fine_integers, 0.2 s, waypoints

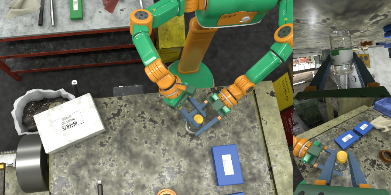R 502 -209 176, 53 55 -64, 71 -70 -1, 30. L 505 -212 65, 47 -80 -38, 86 51 1, 52. Camera 670 -399 1063, -28 3 -96, 10 99 1
50151,-20942,17562,-23782,-9897,-11011,3046,50453,-21172,6515,10037,17490,-6665,5197

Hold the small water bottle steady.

50083,-20955,17684,-23772,-9907,-11017,2200,50390,-21150,6426,10028,17505,-6664,4730
